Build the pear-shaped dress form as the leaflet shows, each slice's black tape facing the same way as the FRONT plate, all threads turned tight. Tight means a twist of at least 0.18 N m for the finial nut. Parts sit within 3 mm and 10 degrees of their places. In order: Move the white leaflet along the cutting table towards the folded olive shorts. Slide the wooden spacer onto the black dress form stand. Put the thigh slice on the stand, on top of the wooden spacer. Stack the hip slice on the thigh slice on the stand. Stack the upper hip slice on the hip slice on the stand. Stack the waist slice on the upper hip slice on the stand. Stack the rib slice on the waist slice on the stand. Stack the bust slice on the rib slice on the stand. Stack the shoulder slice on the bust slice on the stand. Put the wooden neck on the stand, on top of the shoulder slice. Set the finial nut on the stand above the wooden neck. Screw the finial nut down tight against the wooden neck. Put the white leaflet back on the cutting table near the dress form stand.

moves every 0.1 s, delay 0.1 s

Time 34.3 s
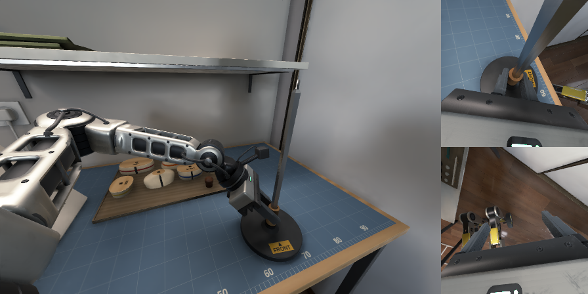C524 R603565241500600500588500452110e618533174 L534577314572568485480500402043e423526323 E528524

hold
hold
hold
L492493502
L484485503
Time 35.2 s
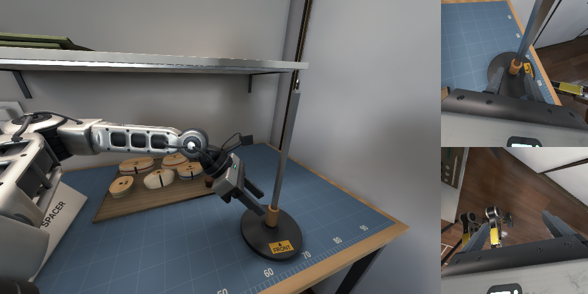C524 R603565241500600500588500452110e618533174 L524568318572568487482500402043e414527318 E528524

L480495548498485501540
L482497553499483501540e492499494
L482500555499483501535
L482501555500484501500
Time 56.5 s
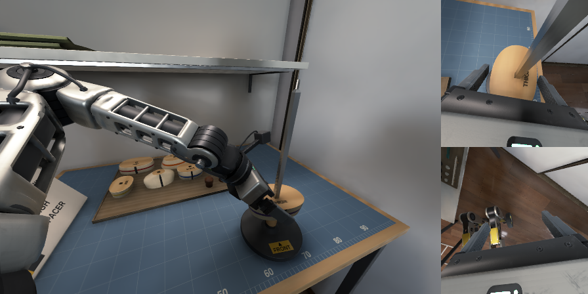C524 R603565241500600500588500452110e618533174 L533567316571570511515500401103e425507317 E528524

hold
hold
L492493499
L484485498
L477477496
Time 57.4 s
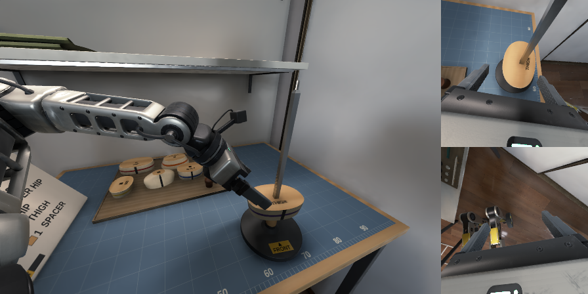C524 R603566241500600500588500452110e618533174 L517555321571570510515500401105e406515309 E528524

L465499542498501502500e481522491
L465500543498501502500e484517491
L464500543499500502500
L463501543499500502500
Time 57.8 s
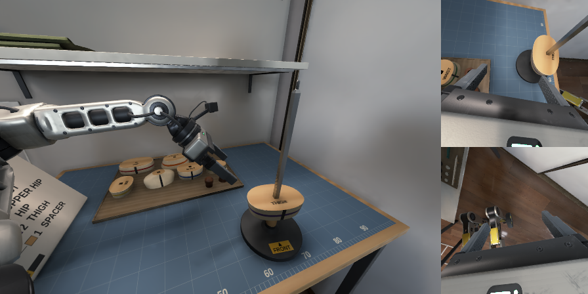C524 R603566241500600500588500452110e618533174 L504555337569572508514497401110e400522306 E528524

L463501542499500502500
L462502540499501502500
L460502539499501502500
L458504537e499500499
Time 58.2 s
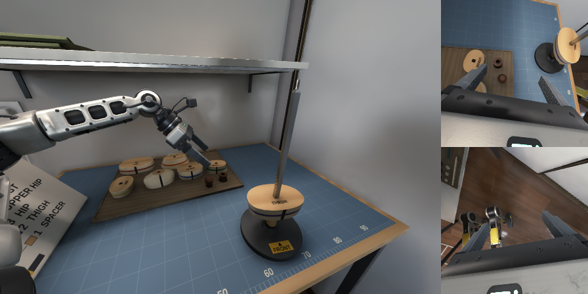C524 R603565241500600500588500452110e618533174 L485555357567574505513495401110e397528305 E528524

L456504534500501501500
L455503532500501501500
L454504530
L452504528500499500500
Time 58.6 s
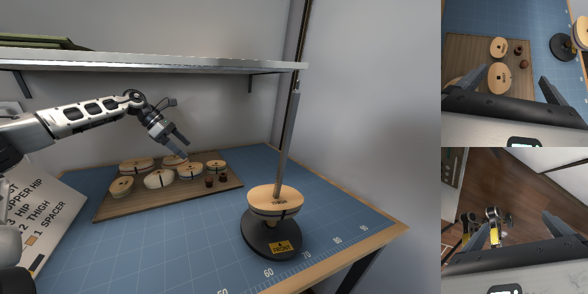C524 R603565241500600500588500452110e618533174 L469557369567574504511495401110e397528305 E528524

L450504526500498500500
L449503522501497499500
L449503519502497499500
L447504517502496499500
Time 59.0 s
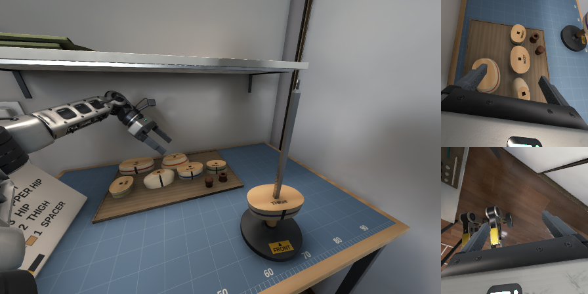C524 R603566241500600500588500452110e618533174 L447558380568573506514496401110e398529306 E528524

L447504515502495499500
L448507512502494498500
L452510510502494498500e506501505
L460515508502495499500e508501508
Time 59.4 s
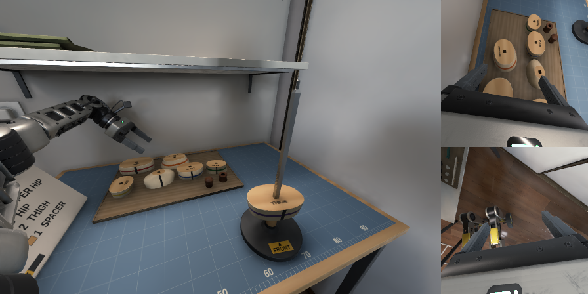C524 R603565241500600500588500452110e618533174 L424561386570571514521498402110e399530307 E528524

L470518507502496500500
L482520505501497500500
L491518503
L496511501
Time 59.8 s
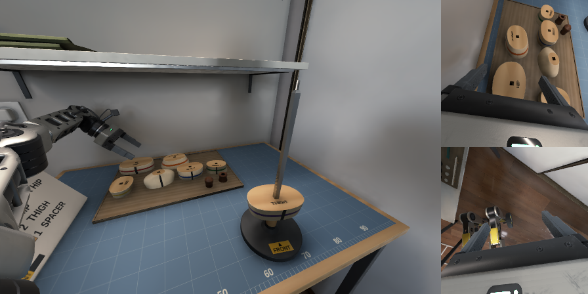C524 R603566241500600500588500452110e618533174 L413568388569570519526500404110e402532311 E528524

hold
hold
hold
hold
L500510501500497500500
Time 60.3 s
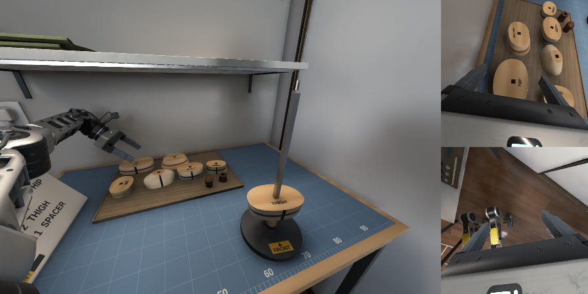C524 R603566241500600500588500452110e618533174 L413570388569570519526500404110e403533312 E528524

L499521501500495500500
L498528500500496500500
L499528501500497500500
L500524501
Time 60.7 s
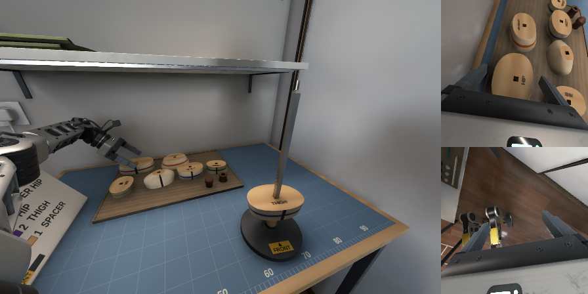C524 R603566241500600500588500452110e618533174 L412579388568570522532500405110e400536309 E528524

L500517500
L500508500
hold
hold
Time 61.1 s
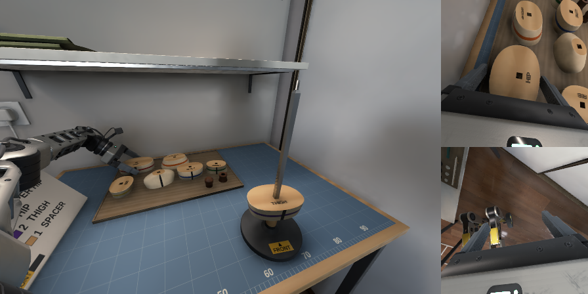C524 R603566241500600500588500452110e618533174 L412585389568570523532500405110e399538309 E528524

L500500500500500500460
L500500500500500500460
L500500500500500500460
L500500500500500500490
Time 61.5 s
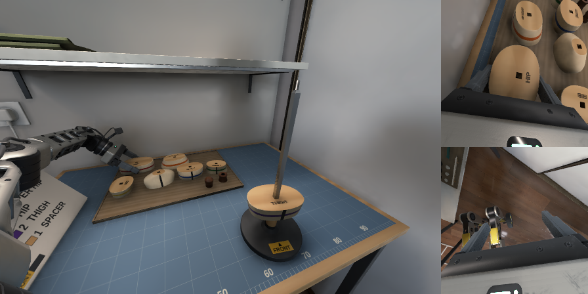C524 R603566241500600500588500452110e618533174 L412585389568570523532500405089e399538309 E528524

L500500500500500500490
L500500500500500500490
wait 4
L500492500
L500483500
L500474500
L502468500
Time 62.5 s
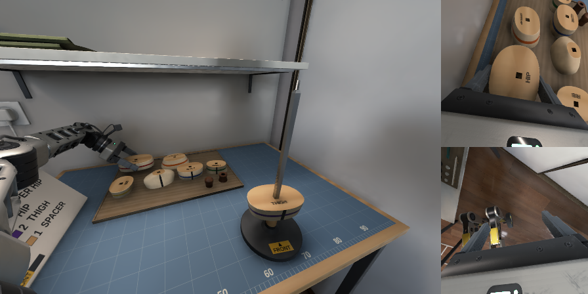C524 R603566241500600500588500452110e618533174 L412580389568570523532500405089e399537308 E528524

L513466500
L527468499500502500500
L540475497500504500500
L549481496499506500500e500492499
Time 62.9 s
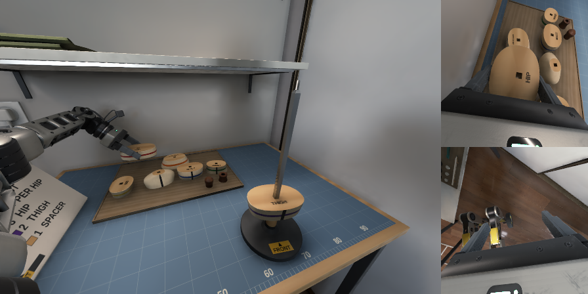C524 R603566241500600500588500452110e618533174 L420567388568570522531500405089e397534306 E528524

L552485495499507499500e503492501
L553485495499506499500e505491503
L552487492499506500500
L552487489500505500500
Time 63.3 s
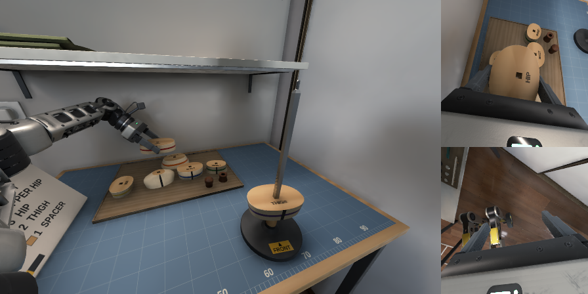C524 R603566241500600500588500452110e618533174 L442561386570570514522498402089e398530306 E528524

L551487484500504500500
L548487479
L545487475501500500500
L542488470501498500500
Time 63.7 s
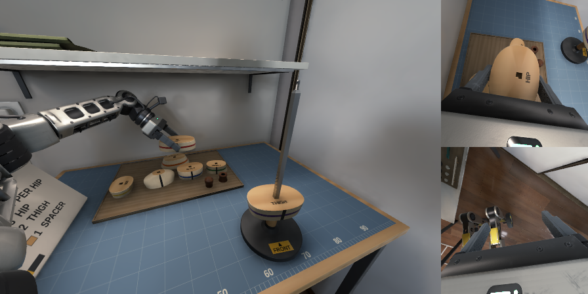C524 R603566241500600500588500452110e618533174 L464555378570571511518498402089e399528307 E528524

L539489466501496500500
L536490462501494501500
L533491460501493501500e492499490
L530491458501492500500
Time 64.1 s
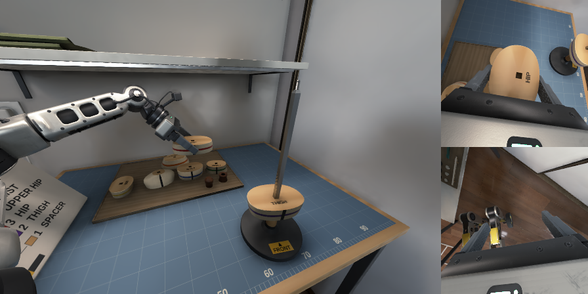C524 R603566241500600500588500452110e618533174 L480551363568571518525501403089e395529303 E528524

L527486457501493500500
L524479459501494500500
L520470463500496500500
L516462467
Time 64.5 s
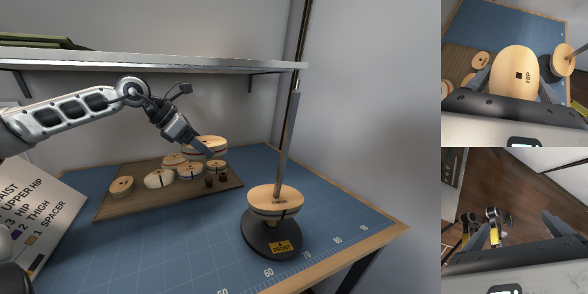C524 R603565241500600500588500452110e618533174 L491544346565571526534503406089e394528301 E528524

L512456472499501500500
L508452477500503499500
L505449482500505498500
L502447486499506498500
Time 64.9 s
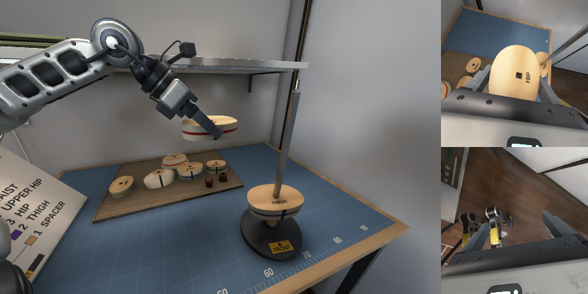C524 R603565241500600500588500452110e618533174 L496522333567570524532502405089e398517302 E528524

L500448490499507499500
L499451492499507499500
L498457494500506499500
L497464496500505499500
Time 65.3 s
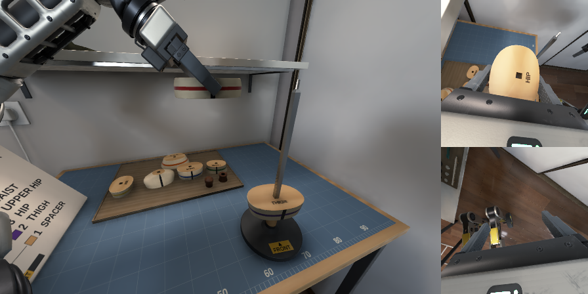C524 R603565241500600500588500452110e618533174 L495503330570570517523500403089e403510303 E528524

L496472497500505499500
L497480498500504499500
L498489499
hold
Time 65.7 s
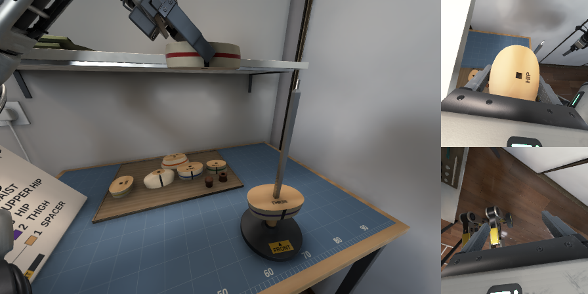C524 R603565241500600500588500452110e618533174 L494492329571569512517500401089e407504303 E528524

hold
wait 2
L509500498
L519499495e509489500
L528499492500501501500e513485501
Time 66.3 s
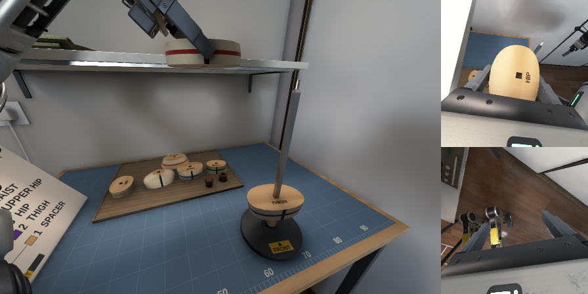C524 R603565241500600500588500452110e618533174 L495492328571569512517500401089e408504303 E528524

L533499489e517484502
L540500488e523483503
L545500487e527482503
L545501487500501500500e528482503
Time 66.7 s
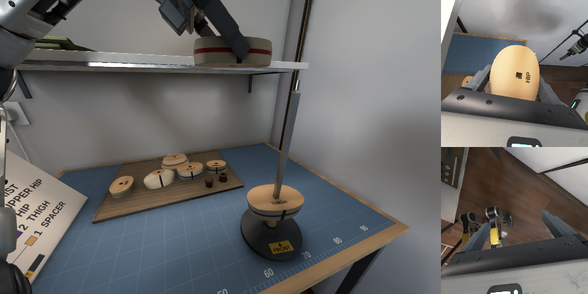C524 R603566241500600500588500452110e618533174 L509492324571570511516500401089e415497304 E528524

L540502488
L532503490
L525503492
L518503494
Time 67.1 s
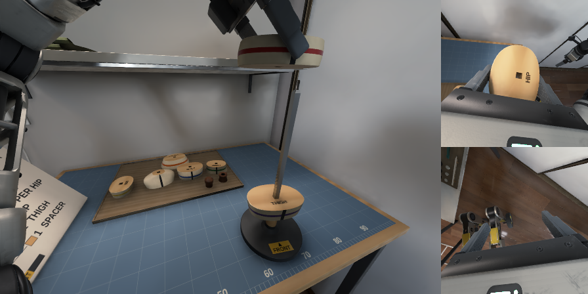C524 R603566241500600500588500452110e618533174 L526493319570570511515500401089e426490305 E528524

L512504496500500500500
L508505498
L505506499
L503507499
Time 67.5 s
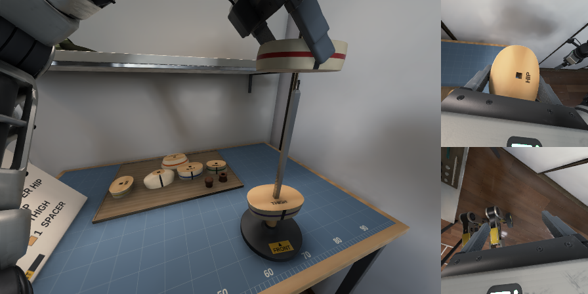C524 R603566241500600500588500452110e618533174 L533495317570570511515500401089e430489305 E528524

L501509499
L499511500
L499512501
L500513500
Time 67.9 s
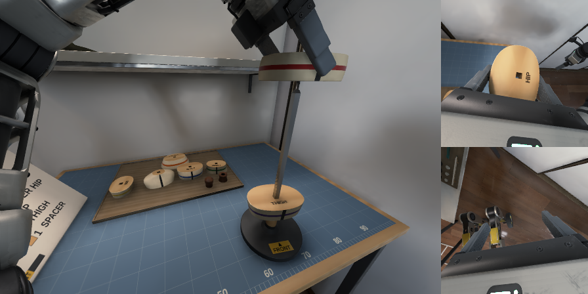C524 R603566241500600500588500452110e618533174 L533499317570570511515500401089e429490306 E528524

L500515500
L500518500e494504501
L500523500e493505501
L500529499e492508503
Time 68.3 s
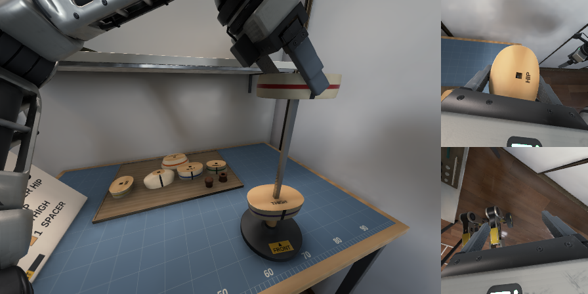C524 R603566241500600500588500452110e618533174 L533505317570570511515500401089e427492307 E528524

L500537500e492511506
L500545500e492513507
L500551500e493513507
L500553500e495513507
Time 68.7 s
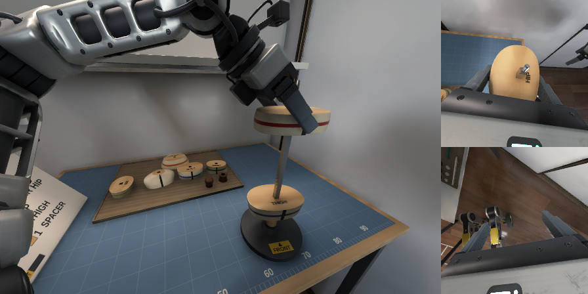C524 R603566241500600500588500452110e618533174 L533524317570570511515500401089e423498310 E528524

L500553500e497512508
L500550500e500511507
L500545500e502509507
L500538500e503507506
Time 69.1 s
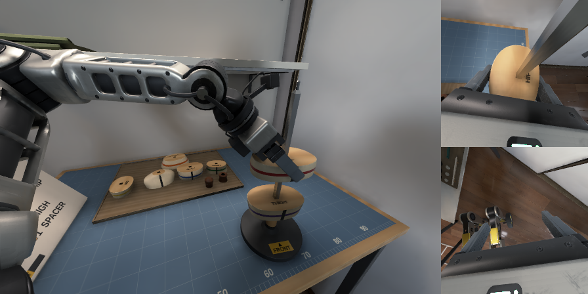C524 R603566241500600500588500452110e618533174 L533543317571570511515500401089e423502312 E528524

L500530500e504505505
L500522500e503504504
L500515499500501500519e502503503
L500508500
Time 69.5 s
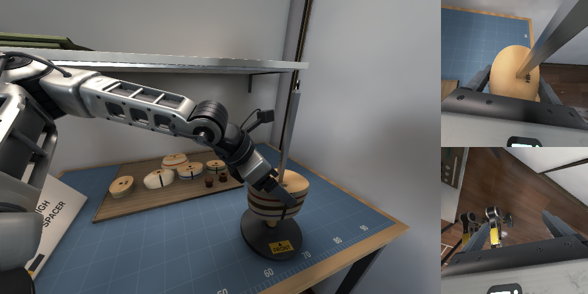C524 R603565241500600500588500452110e618533174 L533557317571570511515500401089e424504315 E528524

hold
L499500500
hold
hold
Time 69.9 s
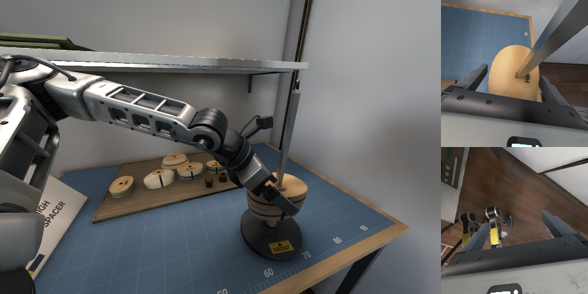C524 R603566241500600500588500452110e618533174 L533559317571570510514500401108e424505315 E528524

hold
L493493499
L485485498
L478478497
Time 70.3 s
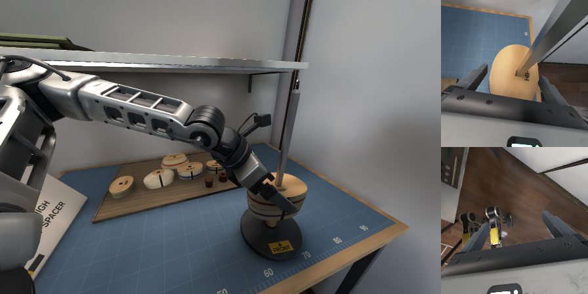C524 R603566241500600500588500452110e617533174 L531557316571570510515500401108e423505314 E528524

L473475498500499501500
L467483508499498503500
L462493521497497505500
L459503531496496506500
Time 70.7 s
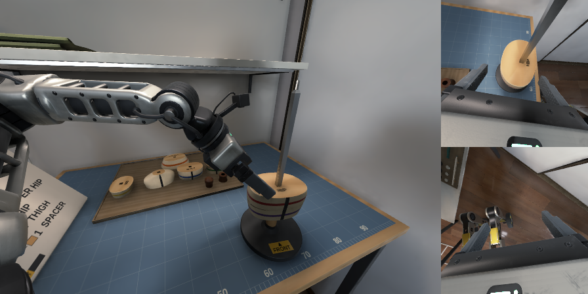C524 R603566241500600500588500452110e618533174 L516549320568573511517499402108e407512309 E528524

L458508536496494508500e479519491
L460514539495492509500e486513493
L462518541495491510500e492510496
L465523542496490510500e497511501
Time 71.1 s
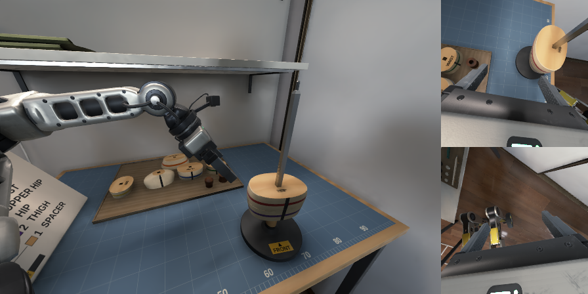C524 R603566241500600500588500452110e618533174 L500554336558581512527495404108e400519306 E528524

L469525542497490510500e501510505
L469524543497491509500
L468520544497492508500
L467514545498494506500
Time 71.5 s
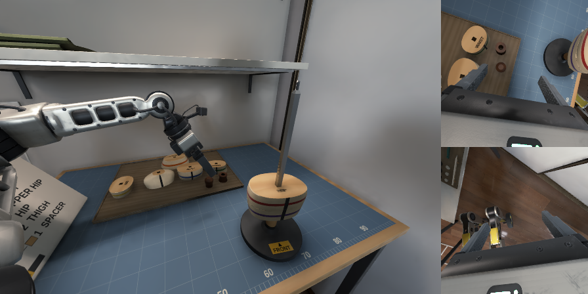C524 R603566241500600500588500452110e618533174 L488563352547587514539494408108e401523307 E528524

L467509544499496504500
L466504544499497503500
L466500543500498502500e508496506
L466497543e511494508
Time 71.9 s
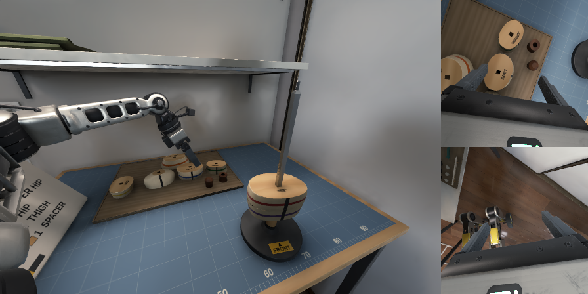C524 R603566241500600500588500452110e618533174 L474566371541590514544494411108e403524309 E528524

L465496542500499501500
L466499541
L468502539
L473507533501500501500
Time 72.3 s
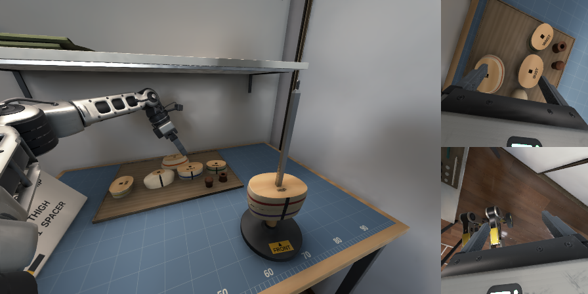C524 R603566241500600500588500452110e618533174 L459565389540590514545494411108e408522313 E528524

L479512526
L486516517
L493516509
L497510503
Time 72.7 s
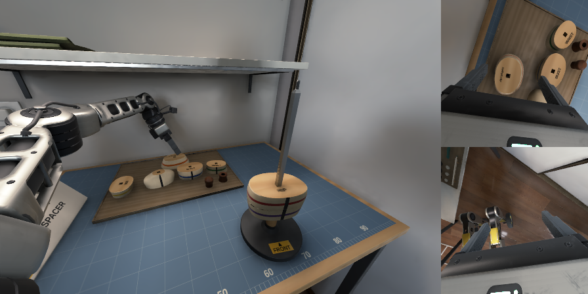C524 R603566241500600500588500452110e618533174 L451570398540591515545495411108e416524319 E528524

hold
hold
L500500500
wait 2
L500510500
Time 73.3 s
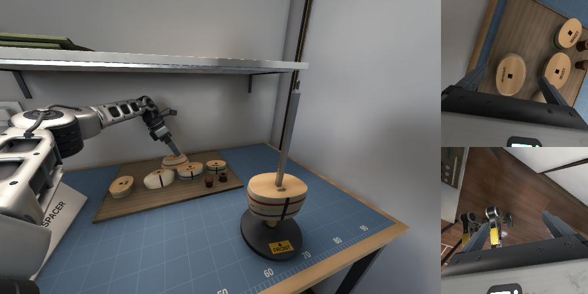C524 R603566241500600500588500452110e618533174 L451572399540591515545495411108e416525319 E528524

L501521501500499500500
L500528501
L500528500500499500500
L500524500
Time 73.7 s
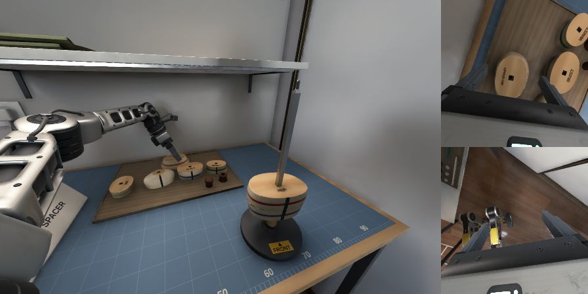C524 R603566241500600500588500452110e618533174 L451579399539591516546495411108e416528319 E528524

L500517500
L500508500
hold
L500502500
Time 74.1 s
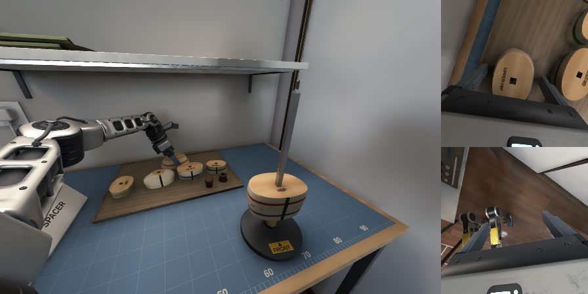C524 R603566241500600500588500452110e618533174 L451586399539591516546496411108e415531320 E528524

L500502500499500500460
L500502500499500500460
L501501499499500500460
L501502499500500500490
